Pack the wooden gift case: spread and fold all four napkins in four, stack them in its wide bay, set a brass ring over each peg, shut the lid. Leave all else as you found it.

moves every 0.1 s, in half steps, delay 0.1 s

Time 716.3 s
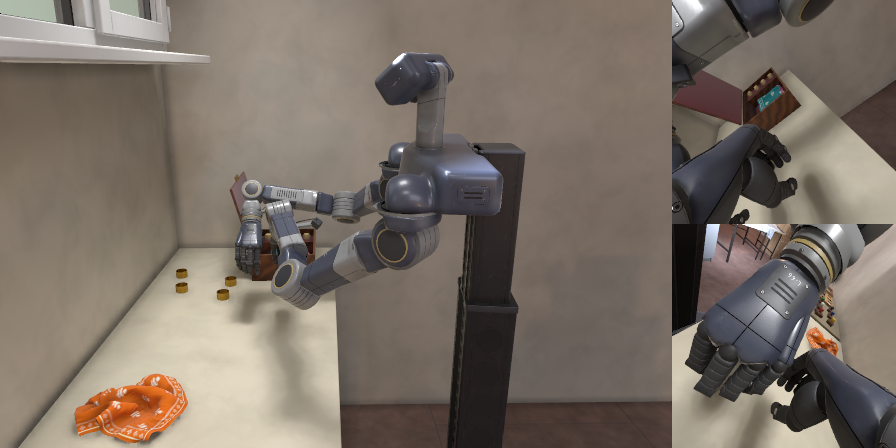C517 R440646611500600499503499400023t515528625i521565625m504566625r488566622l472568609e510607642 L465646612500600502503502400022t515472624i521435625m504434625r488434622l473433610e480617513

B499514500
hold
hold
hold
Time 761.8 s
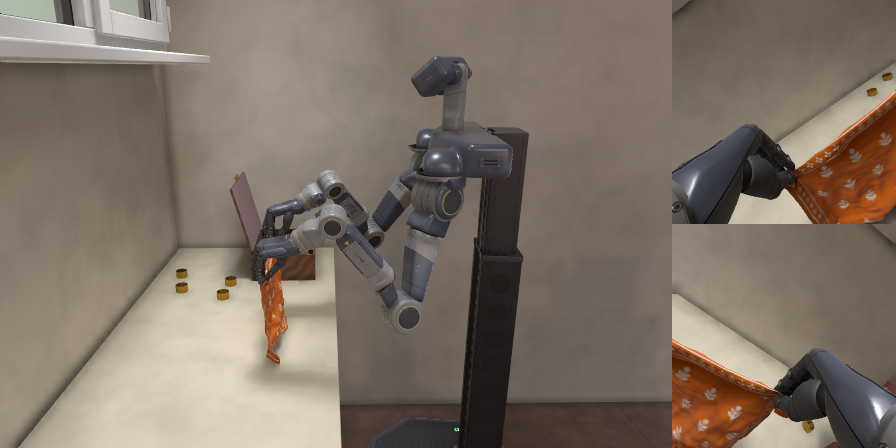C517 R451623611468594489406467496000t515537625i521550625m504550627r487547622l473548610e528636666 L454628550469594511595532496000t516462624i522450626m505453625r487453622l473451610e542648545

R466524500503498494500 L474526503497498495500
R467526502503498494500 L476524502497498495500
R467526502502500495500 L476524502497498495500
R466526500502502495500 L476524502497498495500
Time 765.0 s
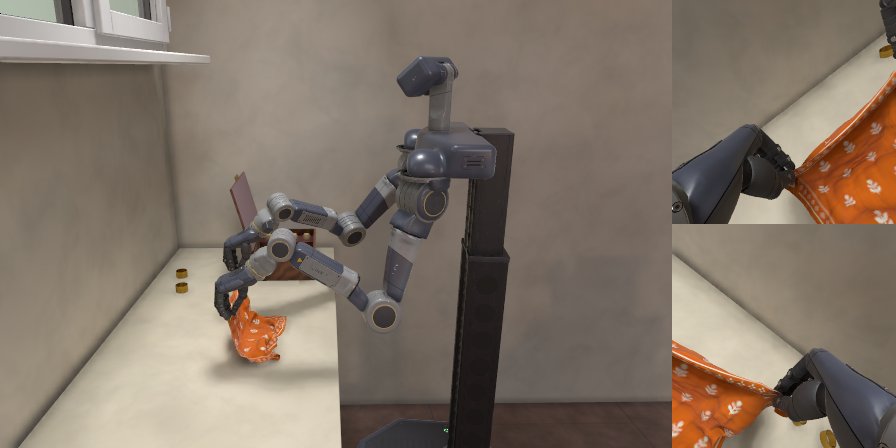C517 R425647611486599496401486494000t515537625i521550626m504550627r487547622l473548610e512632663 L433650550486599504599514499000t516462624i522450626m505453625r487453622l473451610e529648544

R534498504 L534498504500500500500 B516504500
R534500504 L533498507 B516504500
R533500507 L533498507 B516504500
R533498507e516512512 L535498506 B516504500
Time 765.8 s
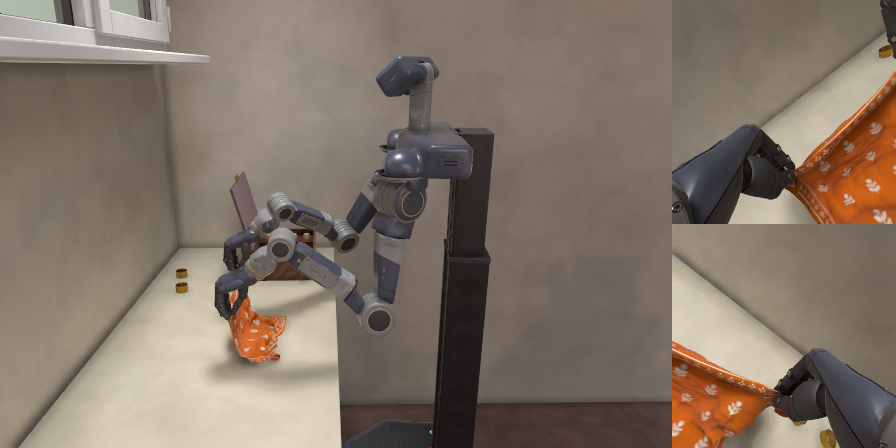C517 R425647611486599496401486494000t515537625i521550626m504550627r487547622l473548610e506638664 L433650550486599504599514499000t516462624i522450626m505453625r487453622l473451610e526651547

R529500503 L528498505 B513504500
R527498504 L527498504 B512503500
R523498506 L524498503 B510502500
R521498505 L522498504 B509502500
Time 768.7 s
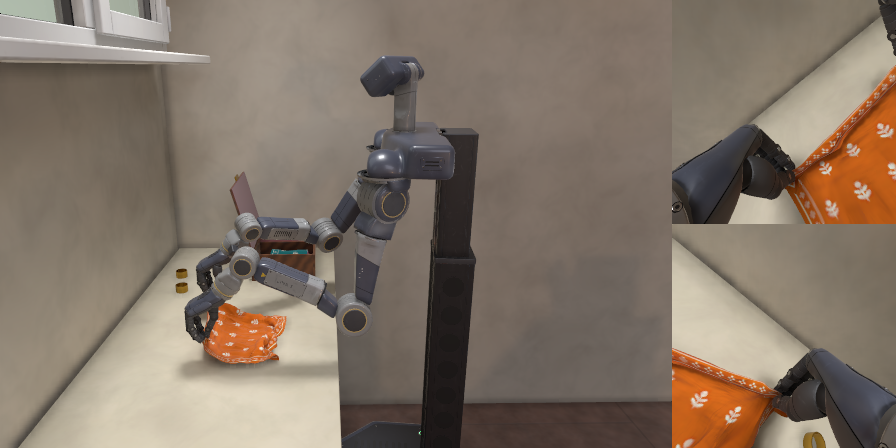C517 R403666610495600500400495497000t515537625i521550626m504550627r487547622l473548610e492634659 L413667549497600500600503502000t516462624i522450626m505453625r487453622l473451610e511649544

R470524500499502498500 L475522500
R470524500501502497500 L474520498499500498500
R470524500501500497500 L474520498500500496500
R471524502501500497500 L472520499501500493500
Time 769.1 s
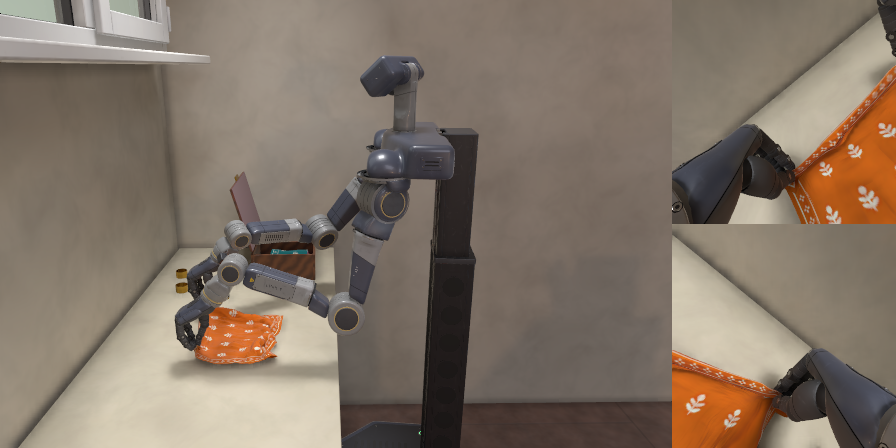C517 R396672610497600500400497497000t515537625i521550626m504550627r487547622l473548610e488630656 L407673549500600500600500502000t516462624i522450626m505453625r487453622l473451610e506648543

R473520501499500498500 L475520500501500493500
R478518501499500498500 L478516501499500494500
R485514501501500497500 L484510500499500494500
R489508501499500498500 L490506498
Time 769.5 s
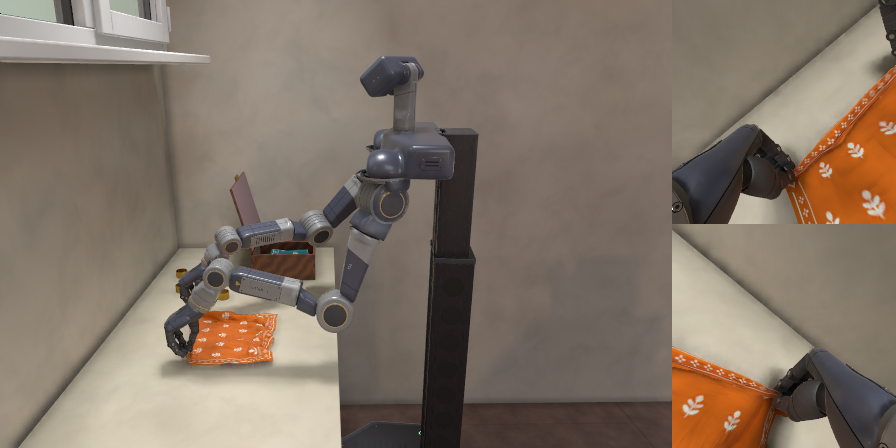C517 R391676609500600500400500497000t515537625i521550626m504550627r487547622l473548610e484626653 L402676549506600500600494502000t516462624i522450626m505453625r487453622l473451610e499645542

L496502500
L501498502500498500500
hold
L503498501500500500500
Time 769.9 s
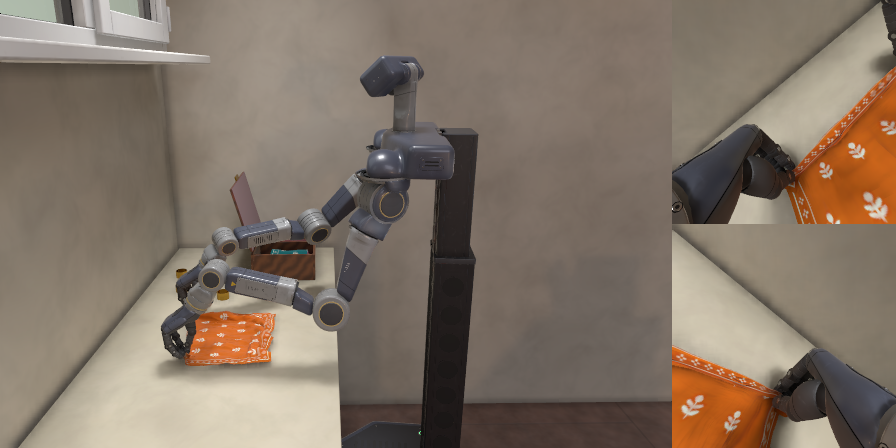C517 R390677610500600500400500497000t515537625i521550626m504550627r487547622l473548610e484625653 L401677549507600500600493503000t516462624i522450626m505453625r487453622l473451610e499644542

hold
Lt505461479
Rt504537481i498481491m500490494r500503500l499504500 Lt503467483i497519490m500506495r500497501l499497500
Rt501513494i500503500m499508499r499515502l497513501 Lt501490495i499500499m499490500r500489501l497486501
Rt500486500i500521501m500524501r499525501l498526501 Lt499516501i499482501m499477501r498474501l498478501
Rt500477500i500525500m500524501r499525500l500526500 Lt499525501i499473501m500473502r499474500l500477500
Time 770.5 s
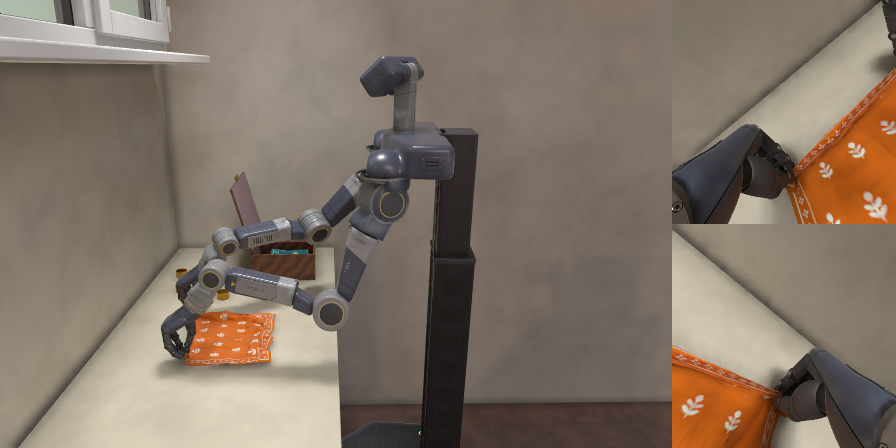C517 R390677609500600500400500497000t515539624i521553626m502554626r487555623l471556610e484625653 L401677549507600500600493503000t516459623i522446626m504448625r487446623l471443610e499644541

Rt500473500i500524498m502517498r501516499 Lt499528501i499476499m500481500r501481499
Rt500486500i500512499m501509498r501509499l502508499 Lt500514500i500487498m500489499r502491499l501491499
Rt500497499r501504499l501503499 Lt500504500l501494499
Rt500501500 Lt500499500i501500500
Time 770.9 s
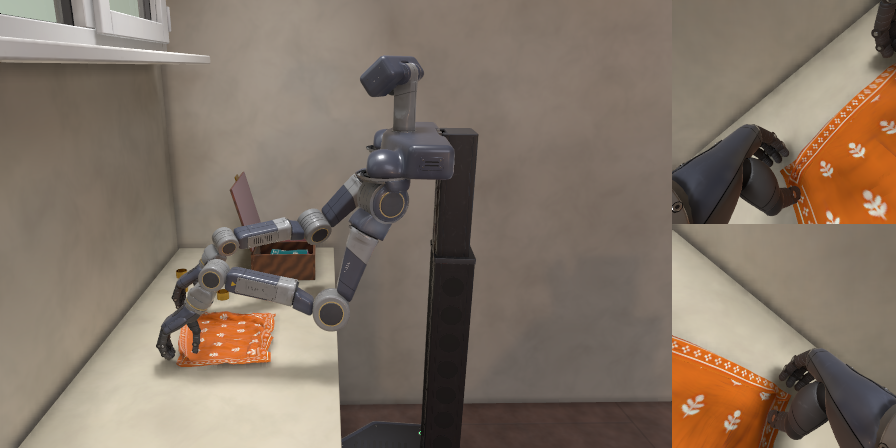C517 R390677610500600500400500497046t515515624i521578625m504576625r487577622l472578610e484625653 L401677549507600500600493503047t515485624i521422625m504424625r487423622l472423610e499644541

Li500501500
hold
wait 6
R502496504 L503496501
R503494505 L501492497
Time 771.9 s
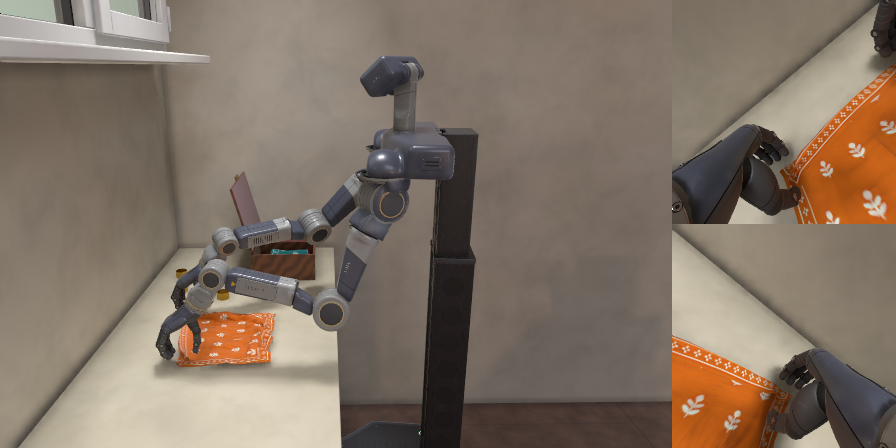C517 R390676610500600500400500497046t515516624i521578625m504577625r488578622l472579609e484625653 L401677548507600500600493503046t515484624i521423625m504423625r488422622l472420609e499644541

R503488510 L501488493
R502484512 L501484488499500503500
R503478514 L501478486
R504472516 L502474487500500504500
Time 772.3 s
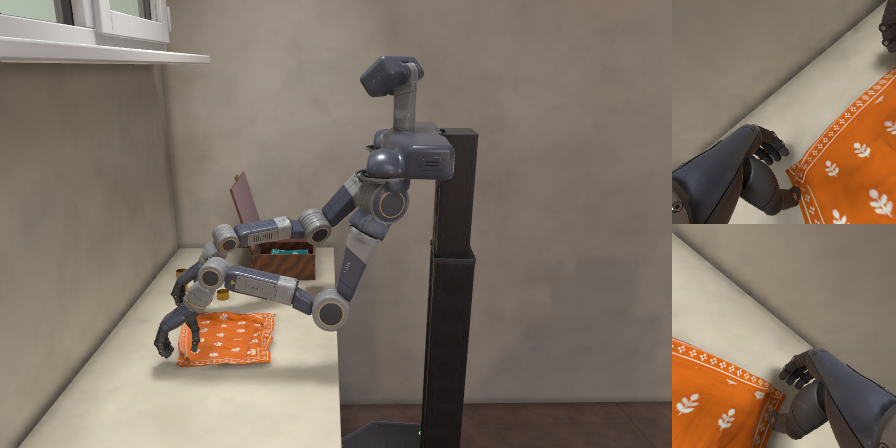C517 R390673612500600500400500497046t515516624i521578625m504577625r488578622l472579609e484626655 L401673546505600500600495503046t515484624i521423625m504423625r488422622l472420609e498644541

R507472517 L505470488
R510472515 L509472491499500503500
R516474514 L511472492500500504500
R520474512501500502500 L514474492500500504500
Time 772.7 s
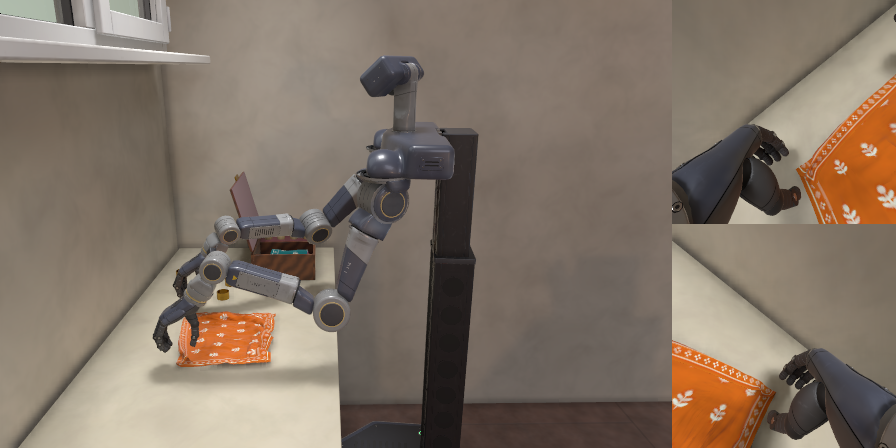C517 R392667615499600500400499497046t515516624i521578625m504577625r488578622l472579609e485627657 L402667543502600500600498503046t515484624i521423625m504423625r488422622l472420609e499644540

R521478509 L515476494
R520480508 L512480498499500503500
R515486508e502502512 L511484499
R512488505 L509488500501500502500
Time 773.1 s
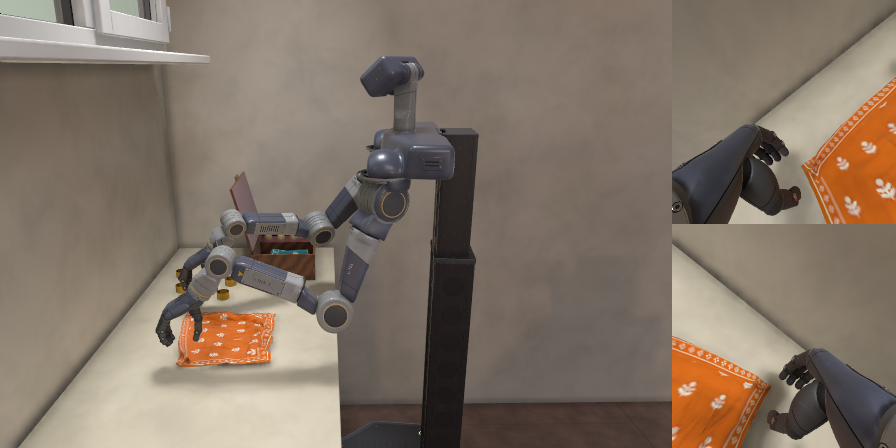C517 R395664617499600500400499497046t515516624i521578625m504577625r488578622l472579609e487629660 L404664543501600500600499503046t515484624i521423625m504423625r488422622l472420609e500645540

R508492502 L507492501
R505496502
hold
hold
hold
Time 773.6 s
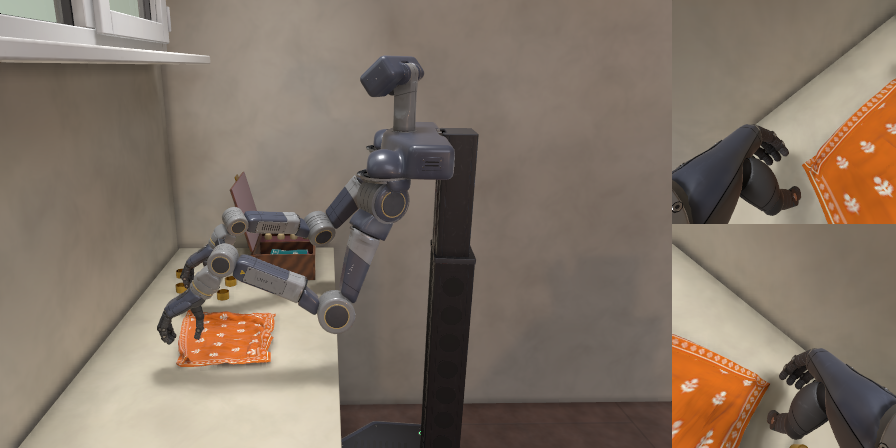C517 R396663617499600500400499497046t515516624i521578625m504577625r488578622l472579609e487629661 L405663543500600500600500503046t515484624i521423625m504423625r488422622l472420609e501645540

B504501500
B515503500
B526505500
R493504499500500500500 B531506500
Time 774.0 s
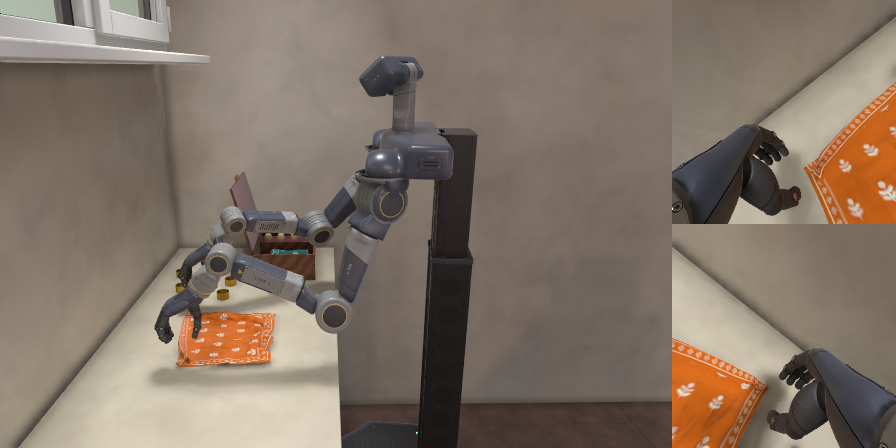C517 R389662616498600500400498497046t515516624i521578625m504577625r488578622l472579609e481629660 L398663542500600500600500503046t515484624i521423625m504423625r488422622l472420609e495645539

B526505500
B515503500
hold
L517488502499500503500
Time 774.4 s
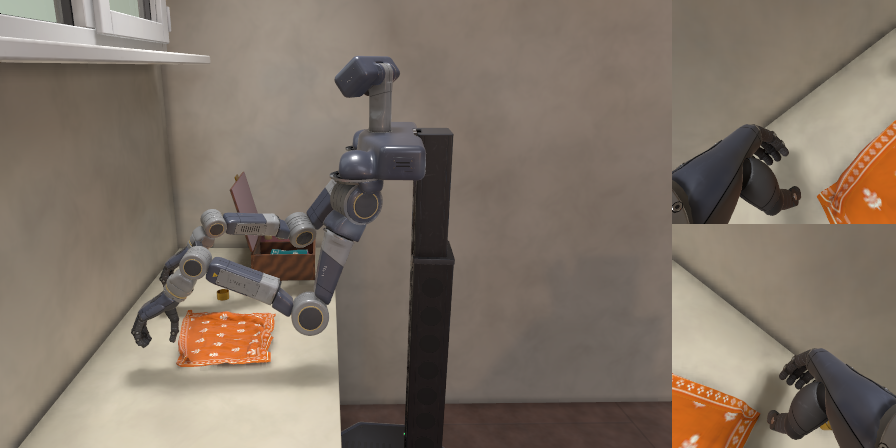C517 R381663615499600500400499497046t515516624i521578625m504577625r488578622l472579609e474630660 L390664541501600500600499503046t515484624i521423625m504423625r488422622l472420609e487645539

R511494503
hold
hold
hold
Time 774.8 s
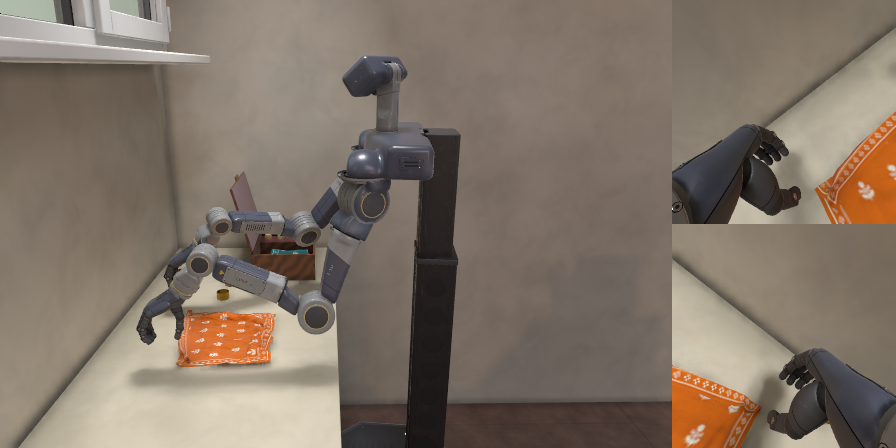C517 R383663616499600500400499497046t515516624i521578625m504577625r488578622l472579609e474629660 L392663542500600500600500503046t515484624i521423625m504423625r488422622l472420609e488645539

hold
hold
hold
R504500500t500502500i500498500m500498500r500498500l500498500 L509500504t500498500i500501500m500502500r500502500l500502500
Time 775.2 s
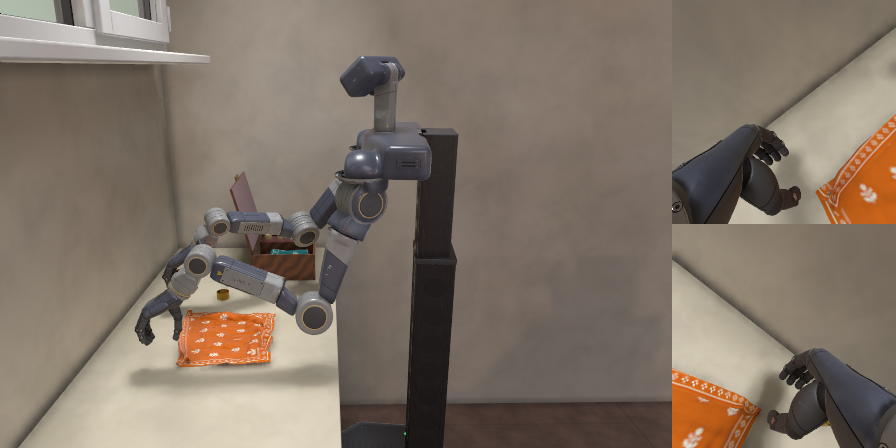C517 R383663616498600500400498497046t515516624i521578625m504577625r488578622l472579609e474630660 L392663541500600500600500503046t515484624i521423625m504423625r488422622l472420609e488645539

R506504499t500510500i500490500m500490500r500490500l500495500 L513504507t500490500i500509500m500510500r500510500l500510500
R512510496t500506500i500497500m500498500r500494500l500495500 L521508509t500495500i500502500m500501500r500506500l500506500
R518512495t501518497i500491499m500496499r500495500l500494500 L531510511t501482497i500508499m500504499r500505500l500505500
R520516494t500503500i500495500m500496500r500496500l500495500 L536516512499500503500t500497500i500504500m500504500r500504500l500504500
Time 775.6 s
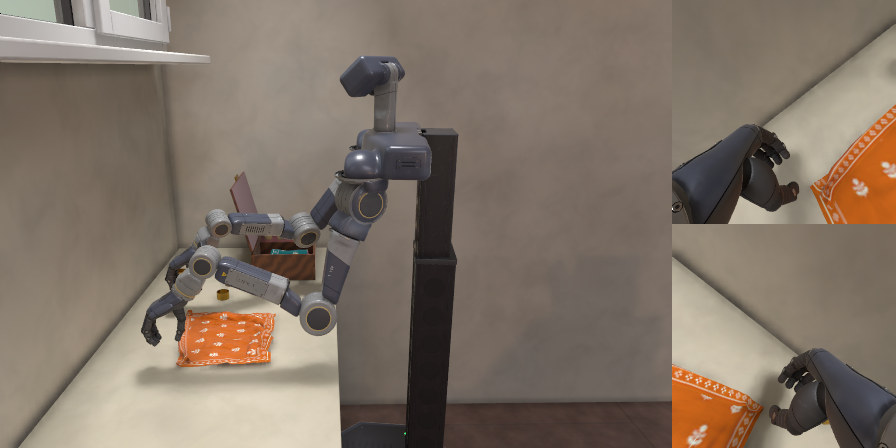C517 R385665615498600500400498497032t515525624i521572625m504573625r488571622l472574609e476631660 L396665543500600500600500503033t515476624i521428625m504427625r488429622l472427609e492647541

R520520494t500502500i500495500m500495500l500495500 L537520514t500498500i500504500m500505500
R521526493m500496500 L537524514i500502501m500504501
R520530494t501511497i500493498m500498499 L534528513t500491498i500504499m500502499
R518532495t500499501i499500500m500499500 L532532513t502477493i500511497m500505498
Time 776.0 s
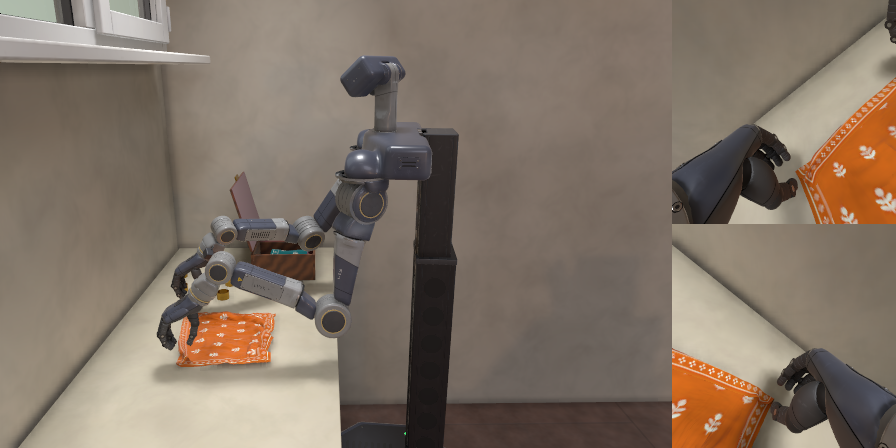C517 R389670613498600500400498497022t515529623i521566625m504567625r488567622l472569609e479634660 L403670546499600500600501503024t515472624i521433625m504432625r488433622l472431609e501650544

R517534493i500501500 L529534512t500497500i500502500m500502500
R515532494 L524532510t499509502i500497501m500499501
R512528498 L519528506m500498501
R509522500t500499500 L514522504
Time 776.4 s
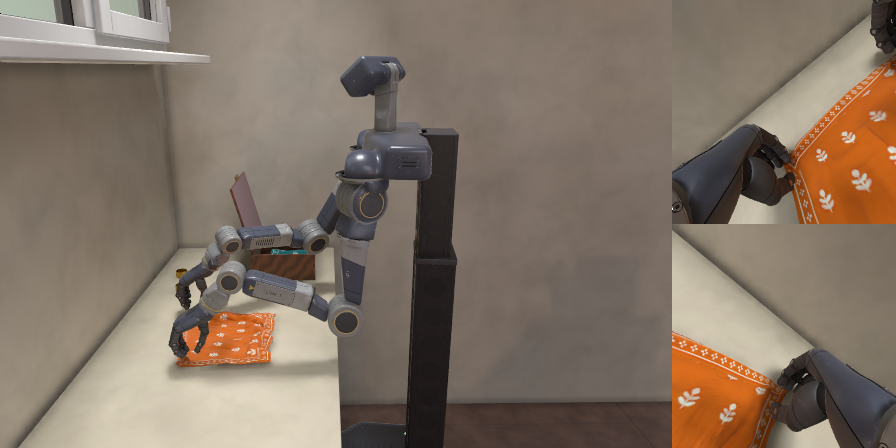C517 R392677612498600500400498497024t515527625i521566625m504567625r488567622l472569609e482637659 L408677548499600500600501503021t515470624i521434625m504433625r488433622l472431609e508652548

R506516499 L508516502
R503508501 L505508502
L503502501
hold
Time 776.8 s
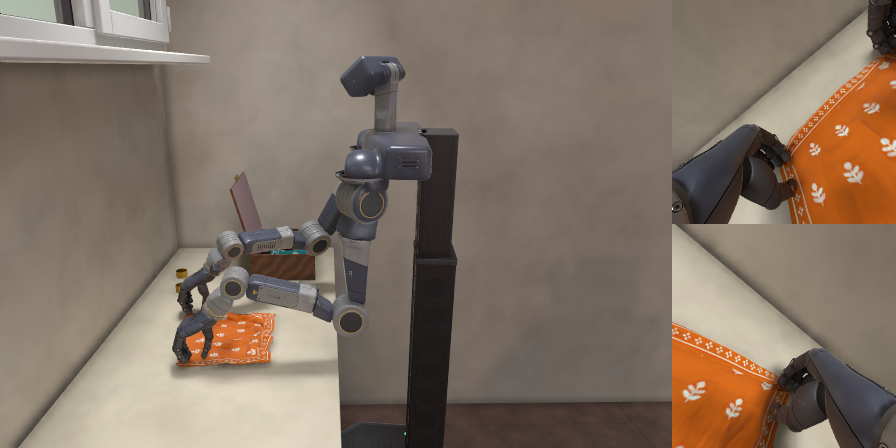C517 R392680612498600500400498497025t515527625i521566625m504567625r488567622l472569609e483637659 L409680548499600500600501503025t515473624i521433625m504433625r488433622l472431609e510652548

hold
hold
hold
R502498499
R502496499
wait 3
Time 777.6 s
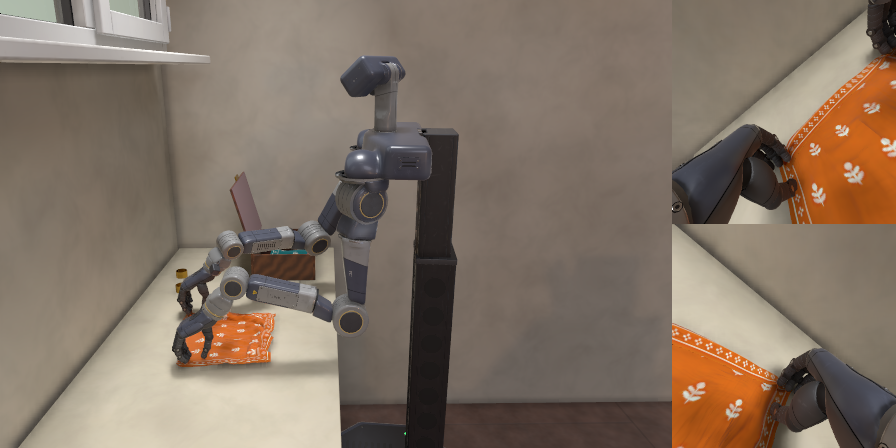C517 R392680612498600500400498497025t515527625i521566625m504567625r488567622l472569609e483637659 L409680548499600500600501503025t515473624i521433625m504433625r488433622l472431609e510652548

R503500501 L503500501
R503502501
R503504501 L503502501
R503504501 L503504501
R503506501 L503506501
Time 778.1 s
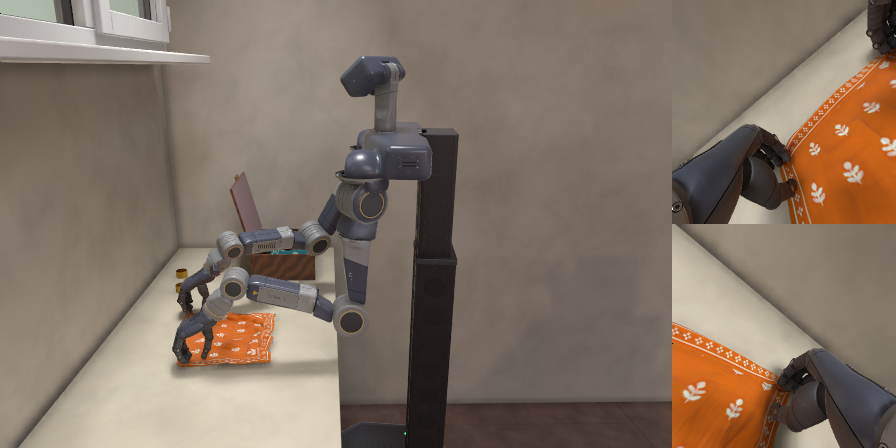C517 R392681612498600500400498497025t515527625i521566625m504567625r488567622l472569609e483637659 L409681548499600500600501503025t515473624i521433625m504433625r488433622l472431609e510652548

R504508500 L503508501
R504508500 L503508501
R504506500 L503506501
R504504503
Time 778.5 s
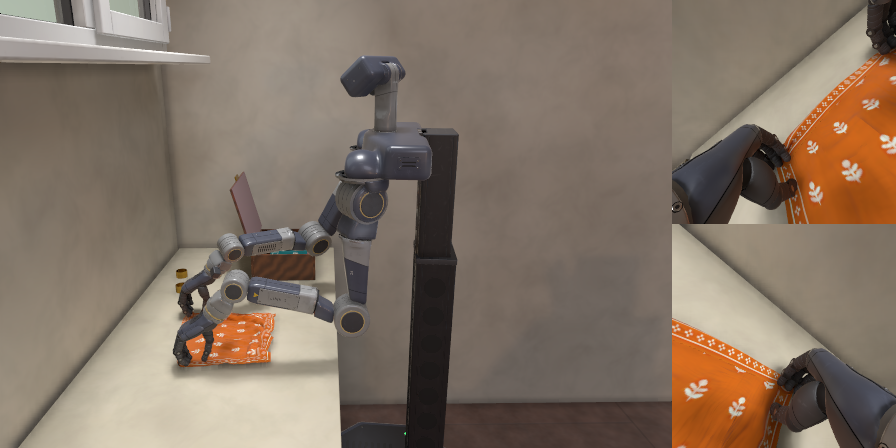C517 R393682611498600500400498497025t515527625i521566625m504567625r488567622l472569609e484638659 L409682548499600500600501503025t515473624i521434625m504433625r488433622l472431609e511652549

L503502501
hold
hold
R498504501t500490500i500509500m500509500r500509500l500508500 L498502501t501510500i500489500m500489500r500490500l500491500
R496504500t500479499i500517500m500520499r500512500l500517500 L496502500t501522500i500478500m501479500r500482500l500482500
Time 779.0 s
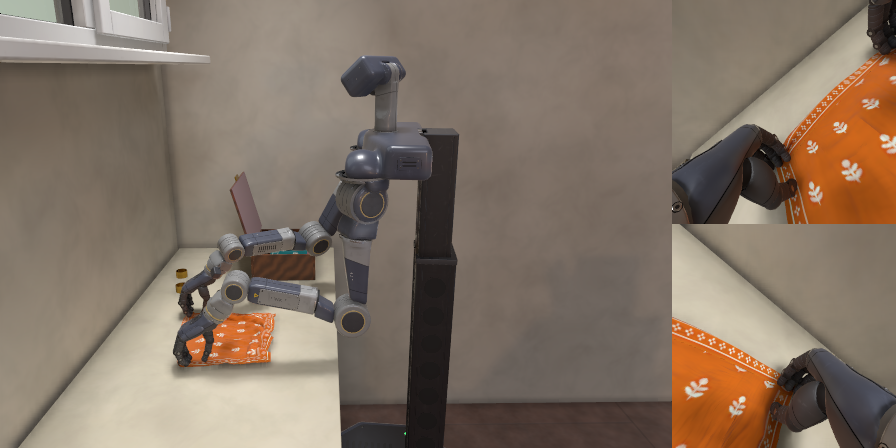C517 R392682612498600500400498497027t515526624i521568625m504568625r487568622l472570609e483638659 L409682548499600500600501503027t515474624i521433625m504432625r488431622l472429609e511652549

R494502501t500467498i500524500m500527499r500519501l499523499 L494502501t501533499i500466499m501477501r500481500l500479499
R494502501t500458496i500526500m500534497r500525500l500523495 L494502501t501540496i499460495m501470499r500477500l500480496
R496502500t500464494i500516501m500519500r500518500 L494504501t501541490i499468493m500470497r500478499l501485494
R496500500t500476493i500509500m500507501r500514499l501508496 L494504501t501522493i500491498m500471496r500484499l500488495
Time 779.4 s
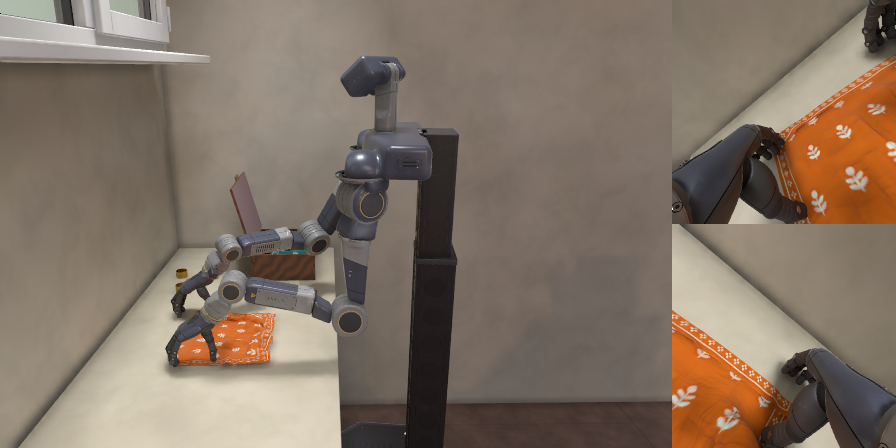C517 R391683611499600500400499497096t515481620i521599626m504604624r487596622l472599605e482637658 L407683548499600500600501503096t516522619i520385620m505393624r488400622l472402605e509652548

R494498501t500496499i500503500 L494502501t499499500i501504502m499481496r500490499l500492496
R492498502t500511504m500497501l500501500 L494498501t499489505i501509504m499494499
R494500501t500515505l500499501 L494498501t499489505m500507503l500498499
R494500501t500512504 L494498501m500512504
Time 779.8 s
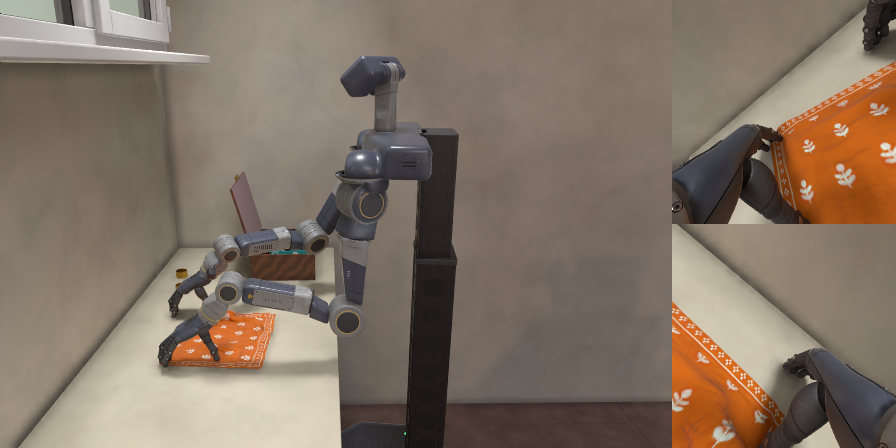C517 R389683612498600500400498497096t515487623i521601626m504600625r487601622l472601604e481636658 L406683548499600500600501503096t515515622i521393624m504383622r488394622l472396602e508652547

R494500501l501500500 L494498501
R494500501t500504501l500501499 L494500501m500506501
R494500501 L494502501m500504500
R493500499t500504501m500501500 L494502501m500503500
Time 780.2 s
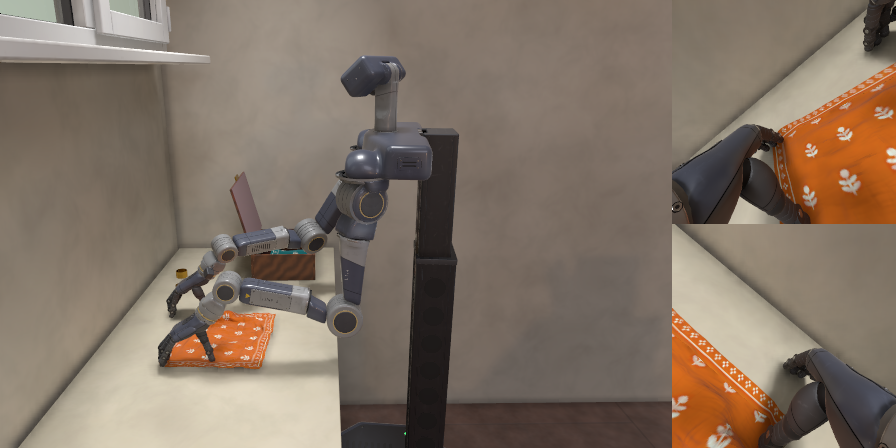C517 R387683612499600500400499497094t515492624i521601626m504600625r487601622l473598605e480635657 L404683548498600500600502503096t515512623i521394624m504393625r488393622l472396602e506651547

R493500499 L494502501m500502501
R494500501t500503501 L494502501
R494500501 L493502499
R494500501 L493502499m500499500
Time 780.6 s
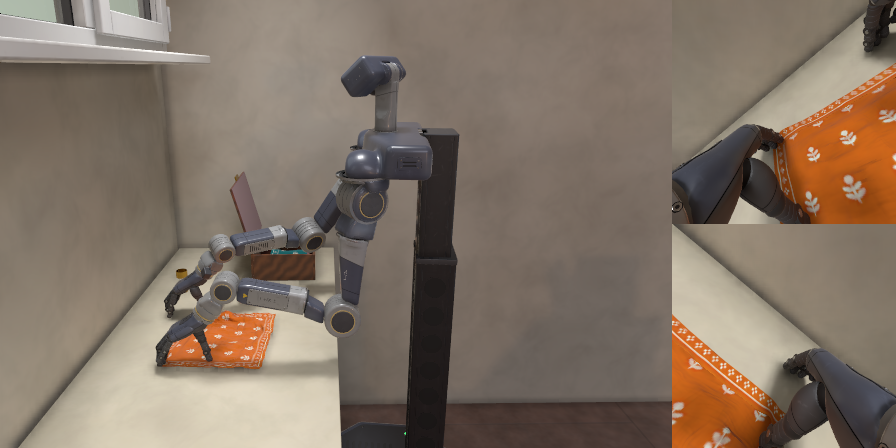C517 R386683611499600500400499497093t515492624i521601626m504601625r487601622l473597606e478633657 L402683548498600500600502503096t515512623i521394624m504396625r488393622l472396602e504651546

R494502501 L494504501m500498500
R494500501 L494504501m500497500
R496500500t500503501 L494502501
R496502500 L494502501m500497500
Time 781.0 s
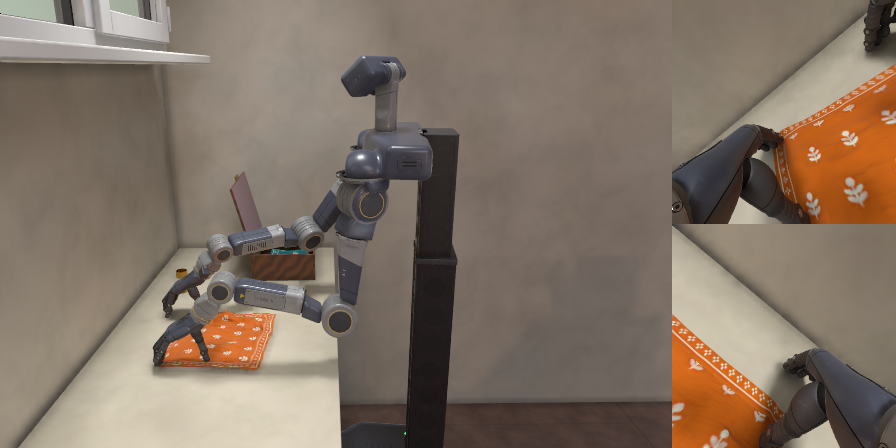C517 R384683611499600500400499497094t515492624i521601626m504601625r487601622l473597606e477632656 L400683548498600500600502503096t515512623i521394624m504395625r488393622l472396602e503651546

L494502501
Rt500504501 L494502501m500498500
Ri500499500m500499500r500495500l499499500
Rt500508502i500496501m500498500
